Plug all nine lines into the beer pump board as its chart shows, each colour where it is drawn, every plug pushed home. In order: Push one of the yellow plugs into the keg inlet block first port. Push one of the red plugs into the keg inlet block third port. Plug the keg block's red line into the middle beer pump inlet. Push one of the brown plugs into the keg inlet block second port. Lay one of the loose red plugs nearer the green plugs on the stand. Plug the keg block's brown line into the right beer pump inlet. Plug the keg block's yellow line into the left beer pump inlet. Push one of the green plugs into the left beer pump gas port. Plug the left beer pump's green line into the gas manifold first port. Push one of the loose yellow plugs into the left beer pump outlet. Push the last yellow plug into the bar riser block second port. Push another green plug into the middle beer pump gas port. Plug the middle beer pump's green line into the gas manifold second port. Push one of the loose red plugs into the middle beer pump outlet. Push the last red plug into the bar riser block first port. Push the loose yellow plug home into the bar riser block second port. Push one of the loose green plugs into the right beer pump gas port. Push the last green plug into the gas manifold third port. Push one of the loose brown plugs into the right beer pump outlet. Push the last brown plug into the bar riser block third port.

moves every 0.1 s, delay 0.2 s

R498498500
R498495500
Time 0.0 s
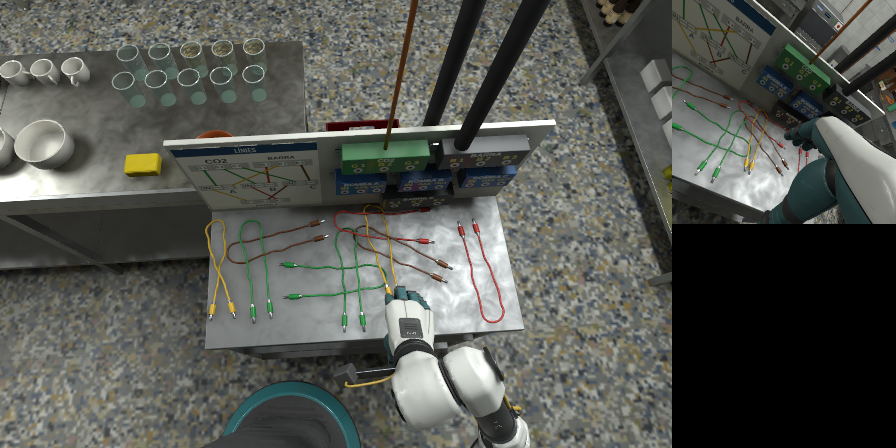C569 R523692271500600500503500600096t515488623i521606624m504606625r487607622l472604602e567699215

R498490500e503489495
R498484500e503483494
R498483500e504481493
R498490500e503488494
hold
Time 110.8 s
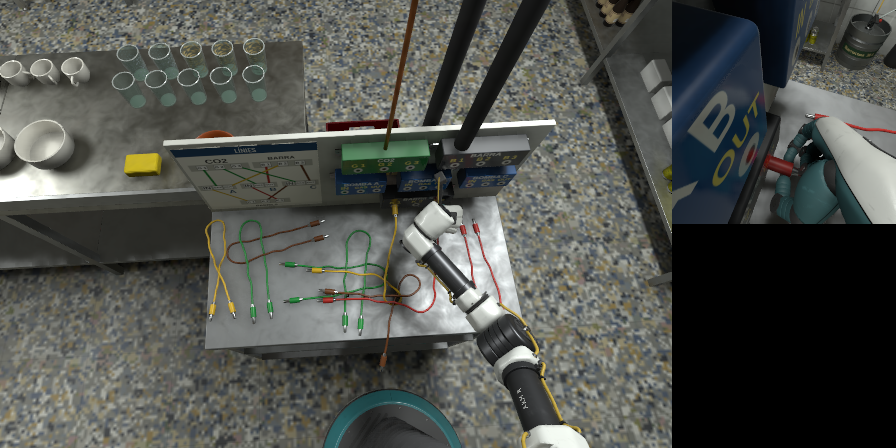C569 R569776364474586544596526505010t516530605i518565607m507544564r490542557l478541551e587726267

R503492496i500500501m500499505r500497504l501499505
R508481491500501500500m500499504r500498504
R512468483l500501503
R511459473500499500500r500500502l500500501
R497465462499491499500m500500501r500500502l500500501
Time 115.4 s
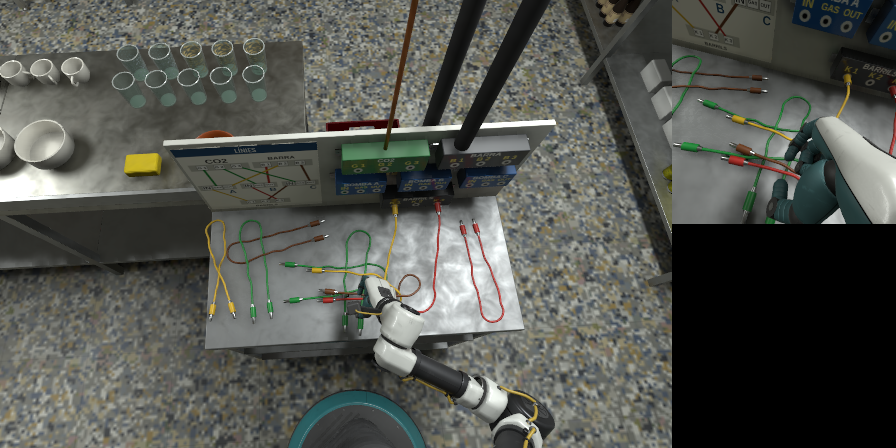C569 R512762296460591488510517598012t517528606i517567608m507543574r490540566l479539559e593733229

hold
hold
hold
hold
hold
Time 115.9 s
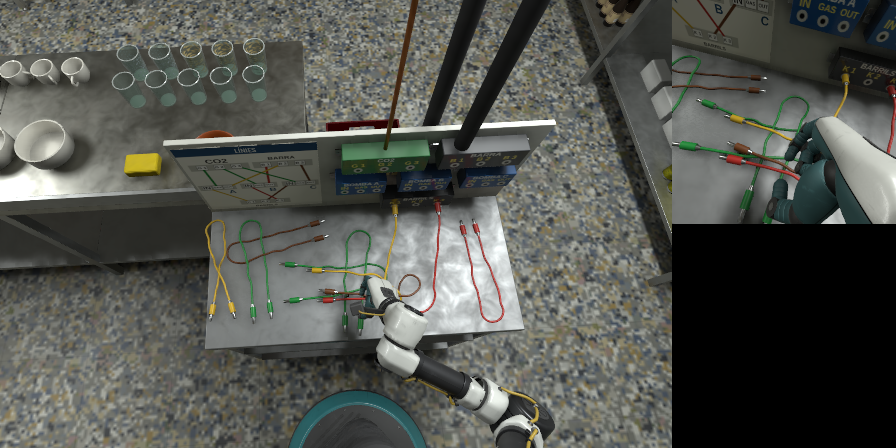C569 R512762296460591488510517598012t517528606i517567608m507543574r490540566l479539559e592734228

hold
hold
R488506504503496502500
R478513509506492504500
R471520514511489505500
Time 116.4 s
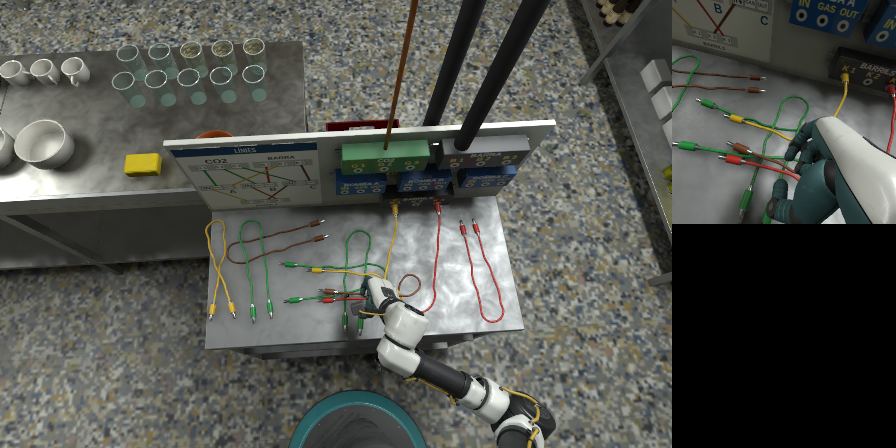C569 R511764297459590488506516599012t517528606i517567608m507543574r490540566l479539559e591735227

R471522515513488505500
R477529512511490505500
R486533507506494503500
R495534502503497502500
R498529499
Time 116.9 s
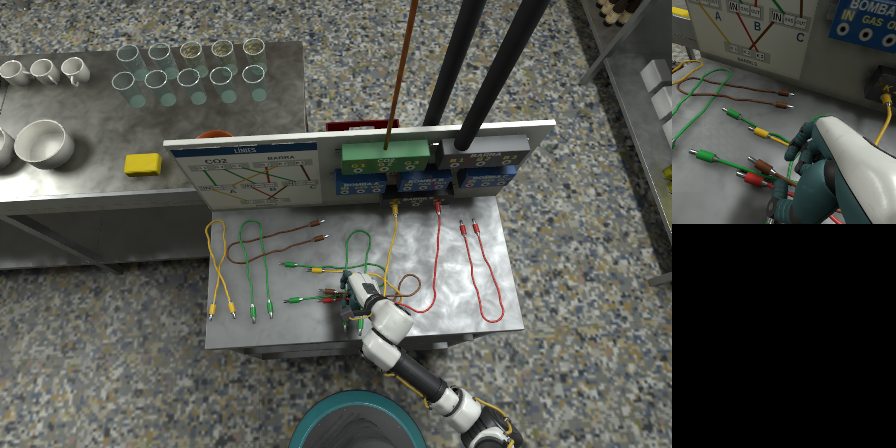C569 R500776302454589494491502600012t517528606i517567608m507543574r490540566l479539559e577744219

R500518498
R500506498
hold
hold
hold
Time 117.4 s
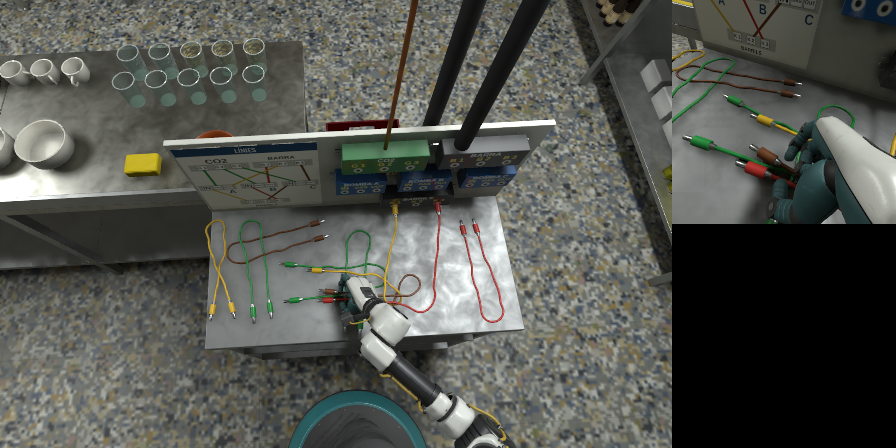C569 R500784302453588495490500599012t517528606i517567608m507543574r490540566l479539559e575745216

R491502498500501499500
R484506496500502499500
R479508495
R480509495500502500500
R487511497
R494513498
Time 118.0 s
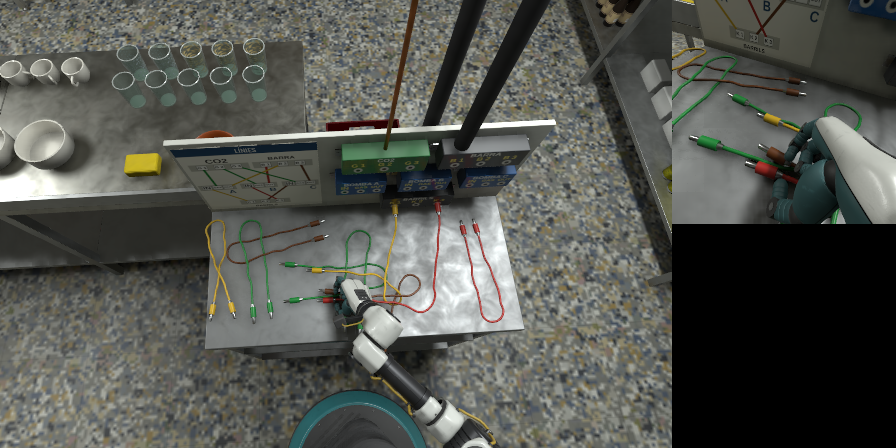C569 R494787301453588496492500600012t517528606i517567608m507543574r490540566l479539559e566748213

R499511498
R500508497
R501508495
R501508494
R501509490i499502502
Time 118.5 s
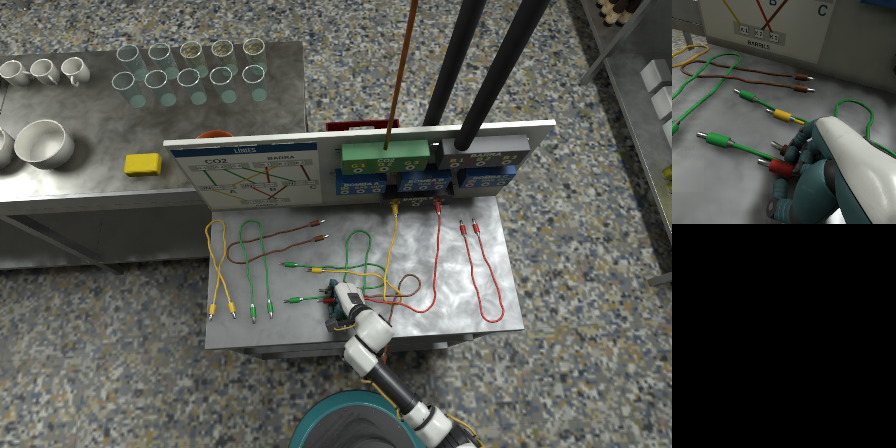C569 R492790300453588498493499600011t517528606i518565606m507543574r490540566l479539559e563749211

R501511486i498502502
R502512483r500500499l501500500
R502512482t500499500i498501502r500500499
hold
R502510493
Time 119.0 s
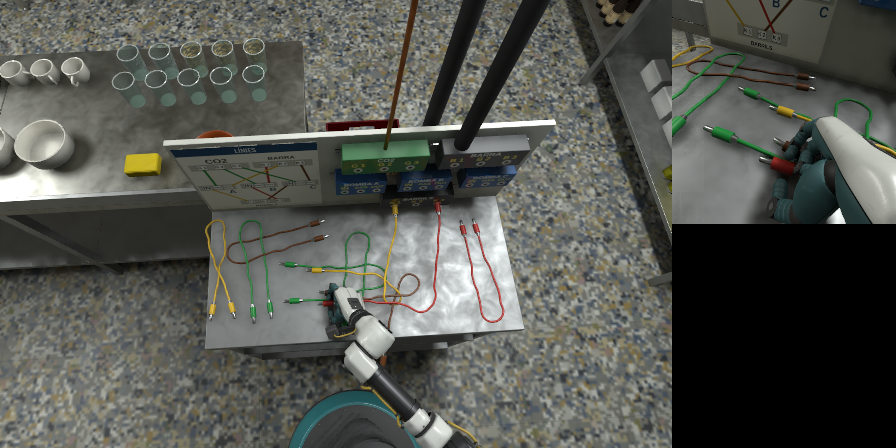C569 R492790296453588499492497600013t517528606i518568608m507543574r490540567l479539560e563749206

R500503501i499499500
hold
Rm499500501l500500501
R500503499499500500500
Rr500501501
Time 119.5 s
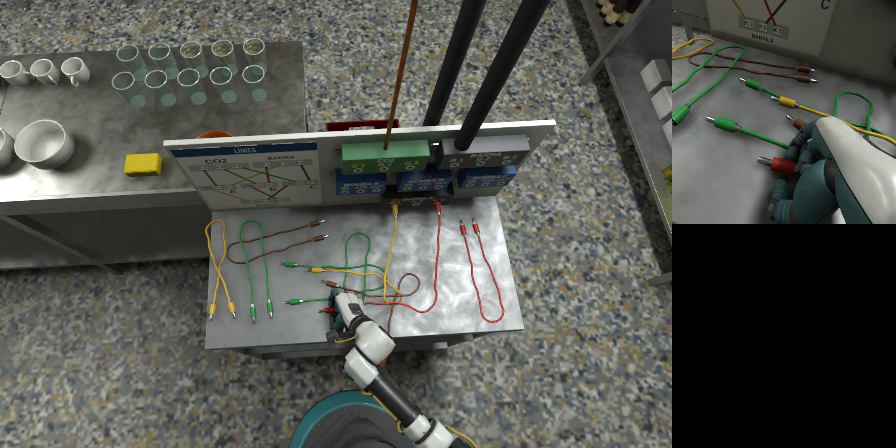C569 R493792294454589497493499600013t517527606i517567609m507543574r490540565l479539559e563749205

Rm500501501
Ri499500499r500501502
hold
Rr500500502
Rl500501500
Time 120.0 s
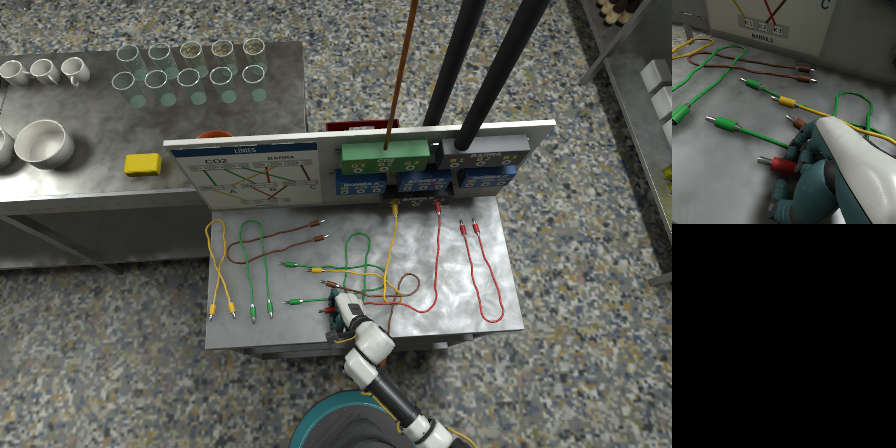C569 R493792294454589497493499600013t517527606i517567608m506544574r490540566l479539560e563749205

hold
hold
Ri499499500
hold
hold
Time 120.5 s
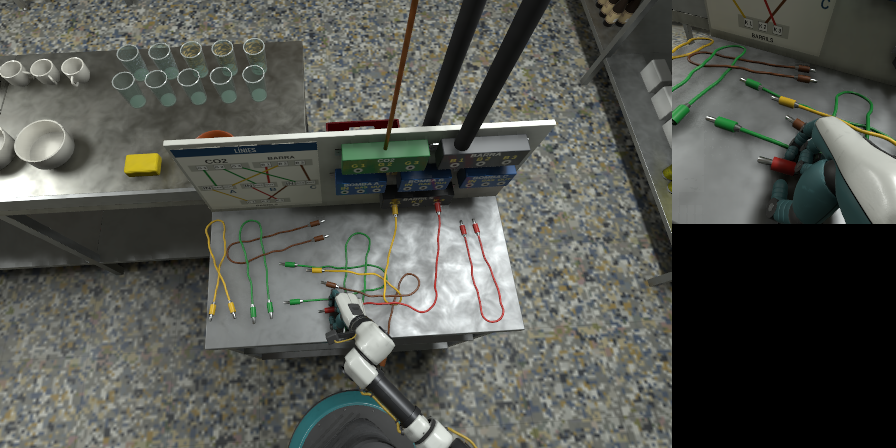C569 R493792294454589497493499600013t517527606i517567608m506544574r490540566l479540560e563749205

R501506503498497501500i499499499l499499500
R503509505498495501500t500505500i500494500r500501501l500499500
R503509505i500495500m500500501r500501500
Ri500495500m500500501
Rt500502500i501495500r500500501
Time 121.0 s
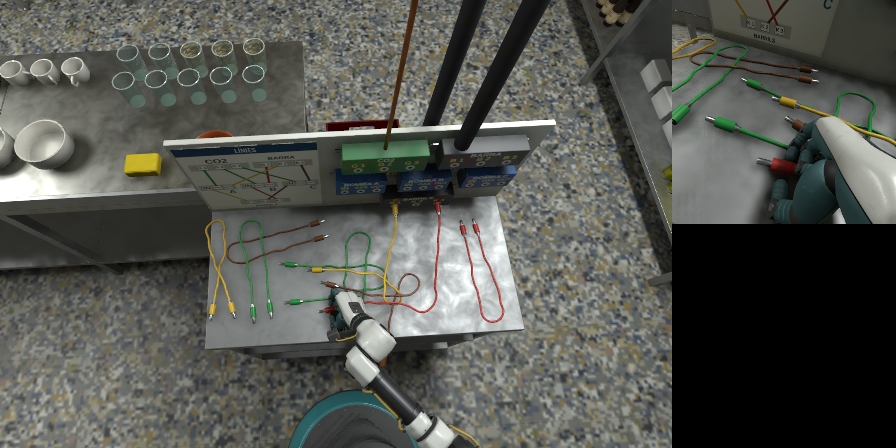C569 R493792295453588496489499599009t517529607i518564608m506544573r490540565l479539559e565749208

Ri500500501
Ri500499500
Rt501507496i502491495m500501500r500501500l500501499
Rt502516491i503483490m500500497r500501498l500501498
Rt503522487i505478486r500500497l501500497
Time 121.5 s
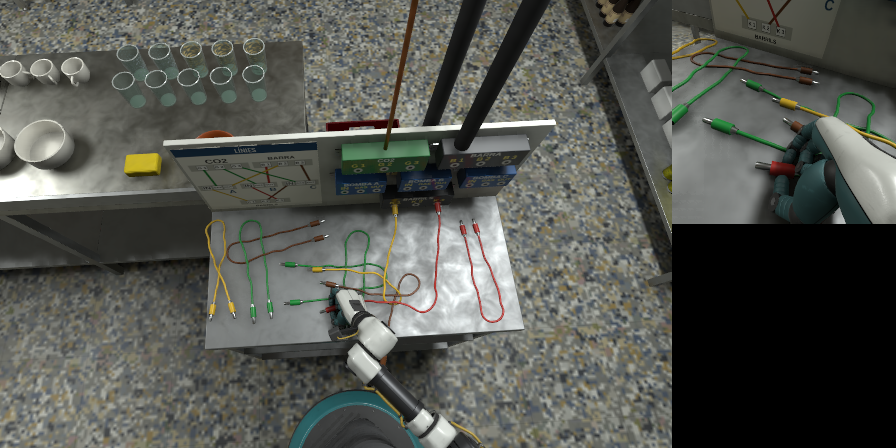C569 R493792296454589496489499599004t518533606i519561608m506544573r490540564l479539559e565749208

Rm500500497r500500497l501500497
Ri504480487m500500497r500500497
Rt503522486m500500497r500500497l500500498
Ri505479487m500500497l500500498
Rm500500497r500501497l500501498
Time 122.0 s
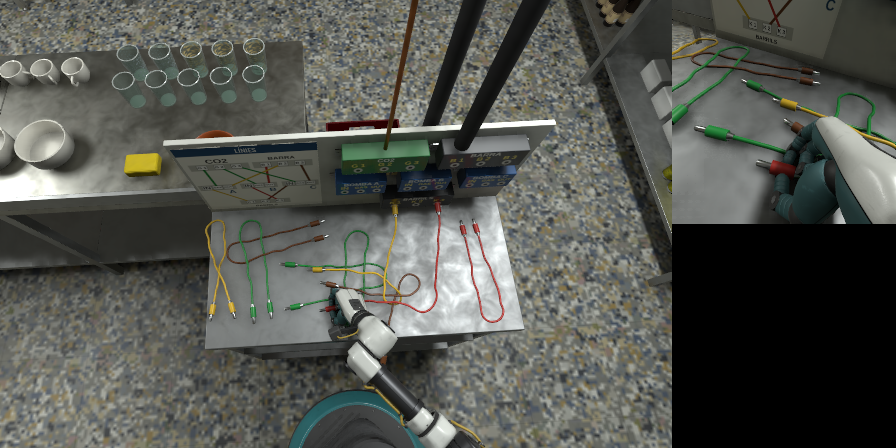C569 R493792296453588496488499599002t518534606i518558607m506544568r490540560l479539555e565749208

R501508497497500500500
Rt503523485i505479486m500501498l500501498
Rm500501498r499501499
hold
hold
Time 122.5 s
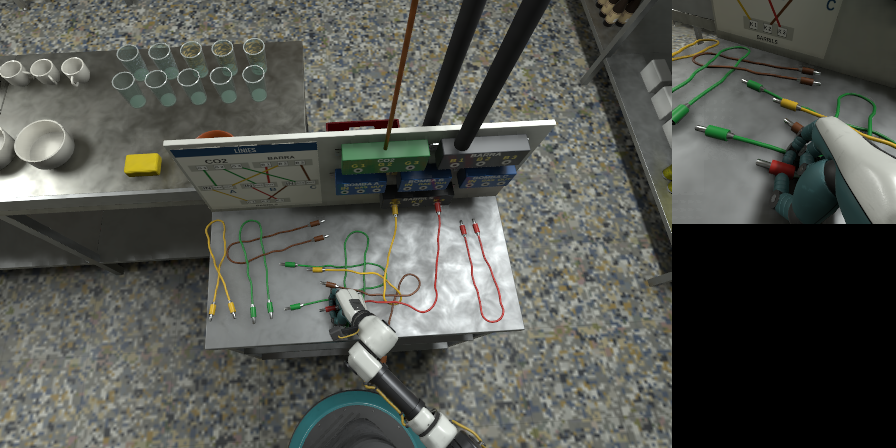C569 R493792296453588495487499599002t518534607i518558607m506544564r490541557l479540552e566748208

Rr500501499l500501499
R502499498498501500500
R503482502498502501500
R506462506497505502500
R509444510495509503500t502521486i504479487r500501500
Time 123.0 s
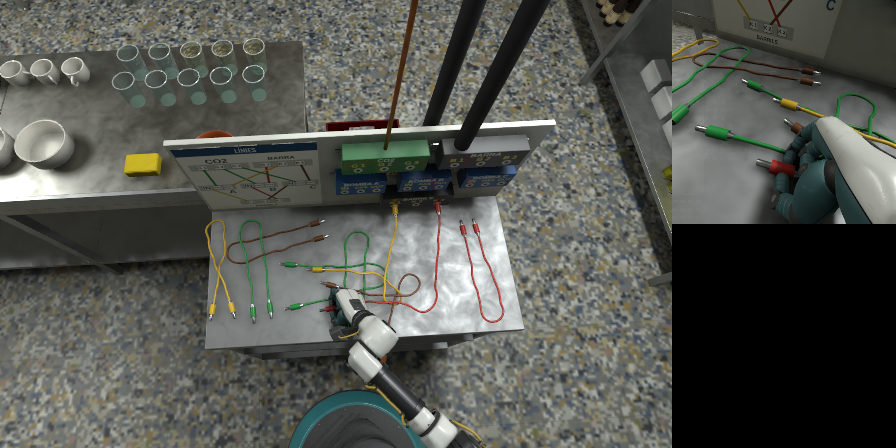C569 R494792296453588495488500599002t518534607i518559607m506545563r490542556l478541551e567748209

R515438510493515503500t502517490i504483490m500501499r500501499l500501499
R521436510491520504500t501515491i503484491
R527438510490525504500t502518489i504483489
R533443510491527502500t502520487i504481487l500500501
R539450511493528498500t502522486i504479486r500500501
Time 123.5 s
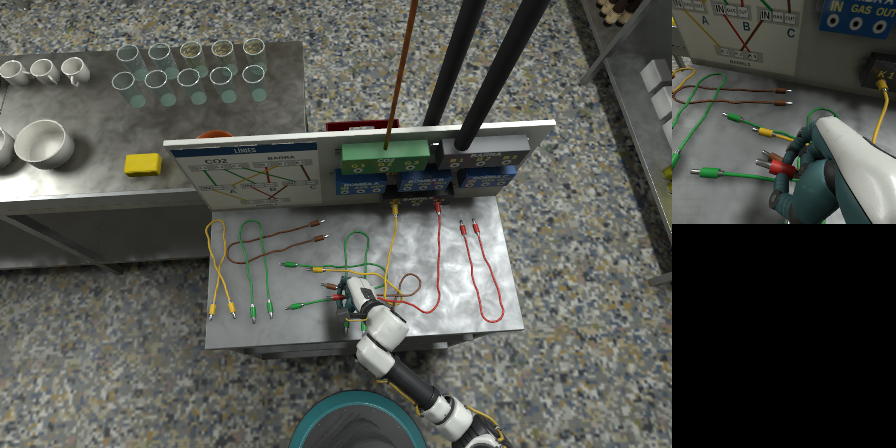C569 R501765301447585497510510599003t518534607i519558608m506546562r490543555l478542550e579742222

R545457514495529495500t502523485i505478485
R547465520497529492500
R547472528500529490500
R544480537502528491500
R541487545502529493500
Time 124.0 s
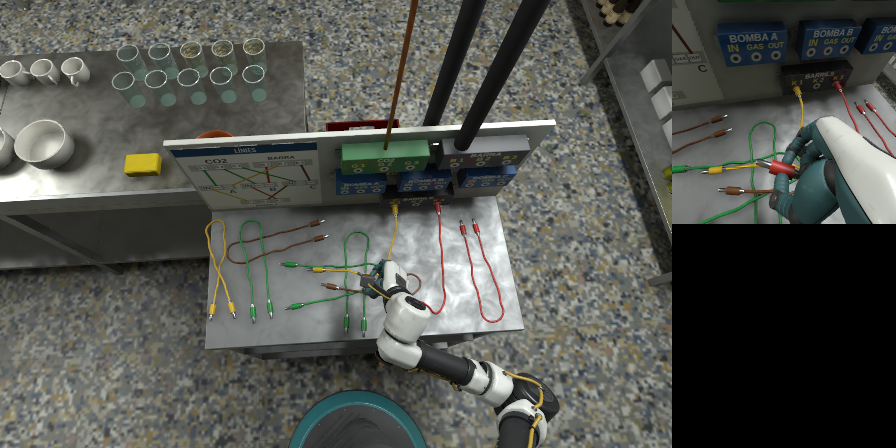C569 R522745309454588514555516582003t518534607i518558608m506546562r490543556l478542551e597722243

R535498548500529497500
R526510546495529502500t502521486i504480486
R520514536493525507500t503523485i505478485
R517507521494519511500
R518500517498518511500
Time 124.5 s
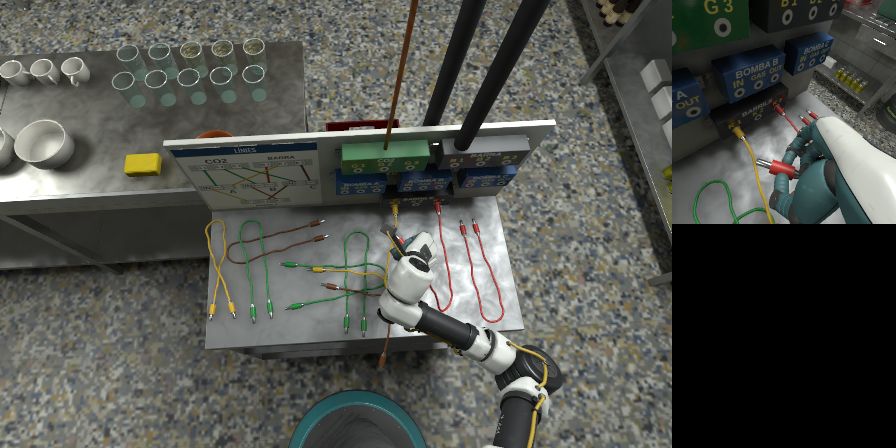C569 R540744331469590529587515548003t518534607i519558608m506546562r490543556l478542551e588722253

R519498526502521508500
R513503536503522504500t502521486i505480486
R502510536501519500500t502518489i504483489r500500499
R493514530498514499500t502520487i504481487
R489514524497508498500t502522485i505479485
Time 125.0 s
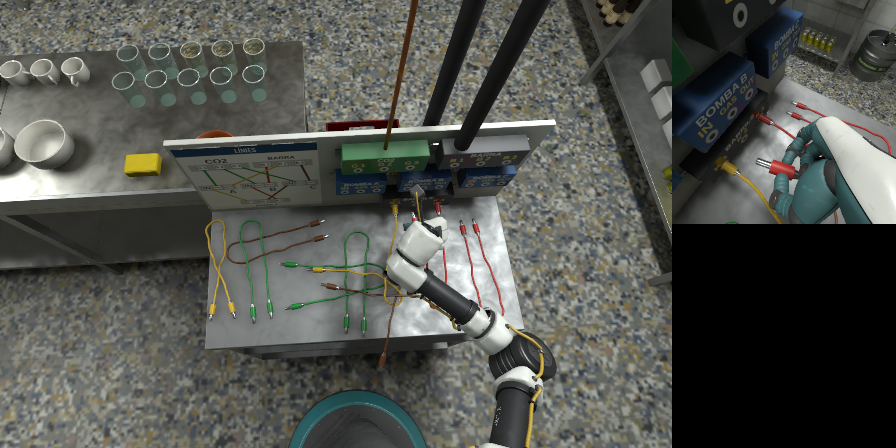C569 R548746345468586539595528517003t518534607i518558608m506546562r490543556l478542551e580722258

R492510516t502523485i505478485
R495505507499501499500
hold
Rt502519488i504481488
Rt501515491i503485491m500500499r500501499l500500499
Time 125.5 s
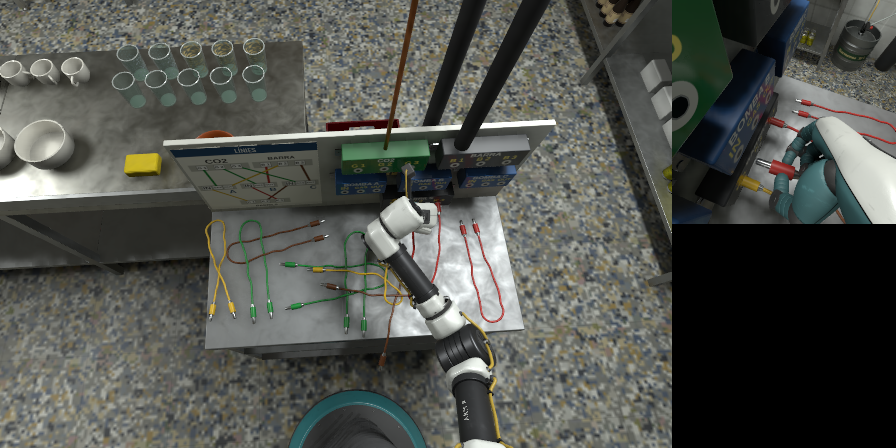C569 R545751354473588539596526506003t518534607i518558608m506546562r490543555l478542551e564725262

Rt500511494i502489494
hold
R500497498t501511494m500500501r500500501
hold
hold
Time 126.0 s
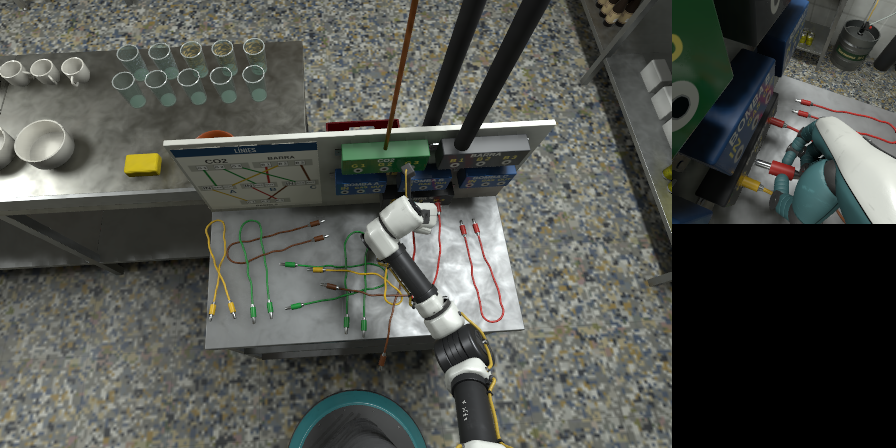C569 R545751354474588539596526506003t518534607i518558608m506546561r490544554l478542550e564725262

hold
hold
R497494506503505500500
R495492513505509500500
R495492511504508500500
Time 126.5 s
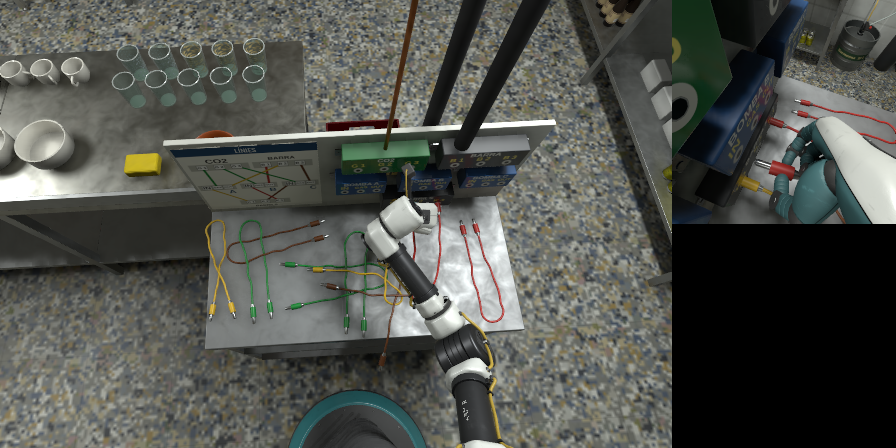C569 R545751354474588540596526505003t518533607i518558608m506546562r490544555l478542550e563725262

R497495505
R499497501
R500498501
R501498502
R500498504
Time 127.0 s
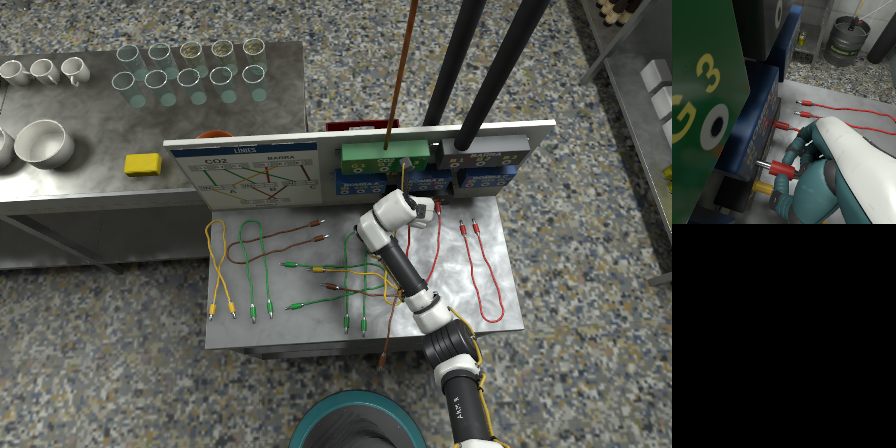C569 R544749358477586545596526498003t518533607i518558608m506546562r490544555l478542550e557724264

hold
R499497502t502514492i503487492r500499500l501500501
Rt502516491i503485491
Rt503518489i504483489
Rt503521488i504481488
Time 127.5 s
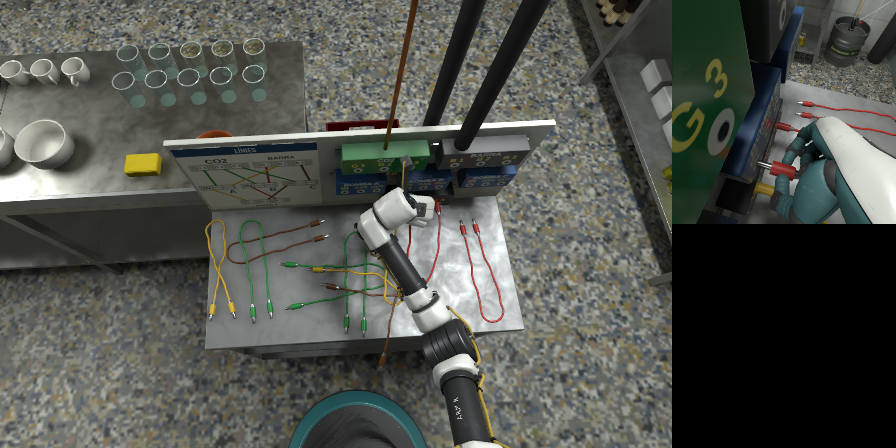C569 R544749359477586545596526498003t517534606i518558608m506546562r490543556l478542550e556723265

Rt504523486i505479486
Rt504523485i505479485
hold
R500498500
R500498497
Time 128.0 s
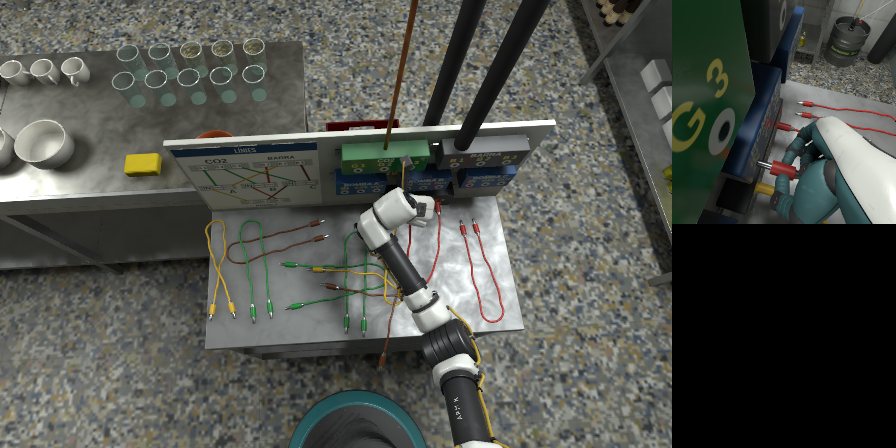C569 R544749359477586545596526498003t517534606i518558608m506546562r490543556l478542551e556723265

R500498494
R500498493
R500497493t502519489i504482489
Rt501514492i503486492m500500499r499501499l500500499
Rt501511494i502489494
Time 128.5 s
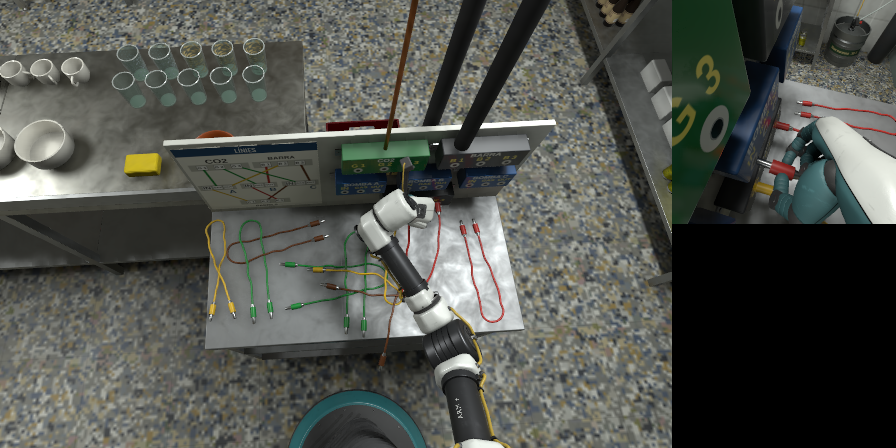C569 R544749358477586545596526498003t518534606i518558608m506546562r490543556l478542551e558724263

hold
Rm500500501
hold
R499498500
R498497501
R498497501
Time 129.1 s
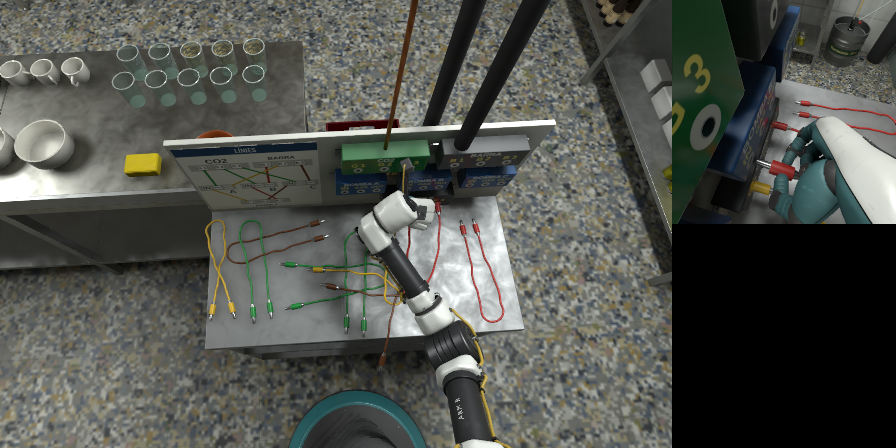C569 R544749357477586545596526498003t518533607i518558608m506546562r489544555l478542550e558724263

hold
R500498500r500499501l500500501
R500498501
R500498502
R500498503
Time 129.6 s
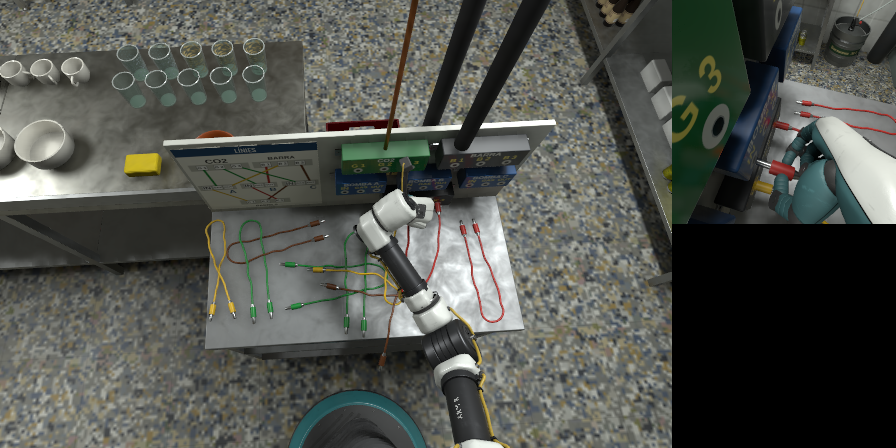C569 R544749358477586545596526498003t518533607i518558608m506546562r490543555l478542550e557724264

R500497503
hold
hold
R500497500
R501496502500499500500
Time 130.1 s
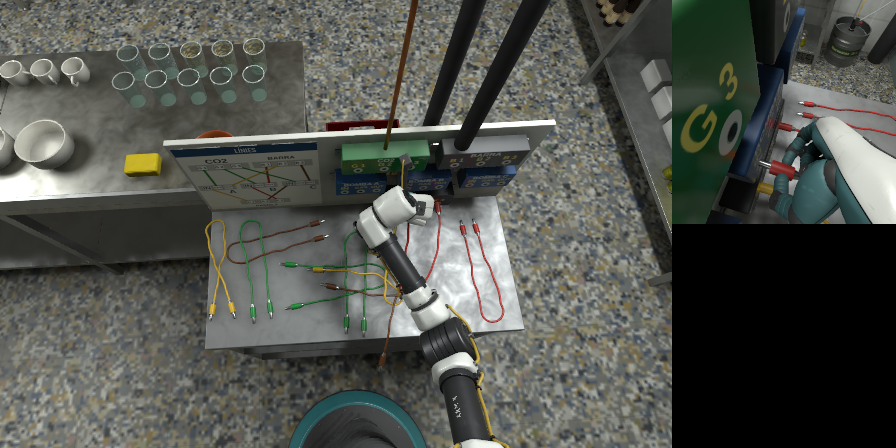C569 R544748360477586545596526498003t518533606i518558608m506546562r490543556l478542551e556723265

R501496503500498500500
R500496505499497500500t502514493i503487492
R499497507499499500500t502516492i503485491
R498496509499502500500t503518490i504483489
R497497510499504500500t503520488i504481487
